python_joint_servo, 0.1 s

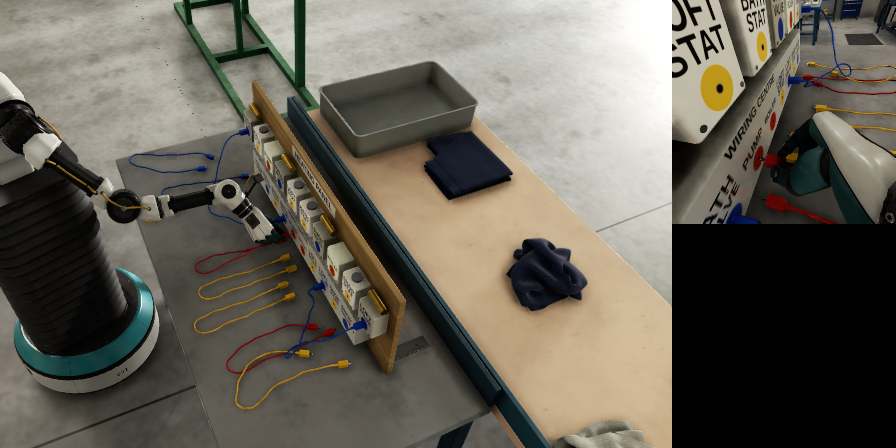R joints 28 41 57 -9 -59 116, 510 -713 69, 60 -22 -76, -35 -94 0, 4, tips 16 34 124, 16 59 126, 7 45 63, -10 43 55, -22 42 51. Torso joints 369. Base. Camera -287 -1763 1506, 48 49 -72, 74 -67 4
arm.servo_j([0.491, 0.713, 0.993, -0.150, -1.029, 2.029])
arm.gripper.move(0.004)
arm.move_thumb(0.016, 0.034, 0.124)
arm.move_index(0.016, 0.059, 0.126)
arm.move_middle(0.007, 0.045, 0.063)
arm.move_ring(-0.010, 0.043, 0.055)
arm.move_little(-0.022, 0.042, 0.051)
torso.move(0.369)
base.move(0.000, 0.000, 0.000)

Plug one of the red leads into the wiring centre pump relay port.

arm.servo_j([0.540, 0.691, 0.935, -0.191, -1.027, 2.039])
arm.gripper.move(0.000)
arm.move_thumb(0.017, 0.044, 0.121)
arm.move_index(0.017, 0.048, 0.122)
arm.move_ring(-0.010, 0.044, 0.055)
arm.move_little(-0.022, 0.041, 0.051)
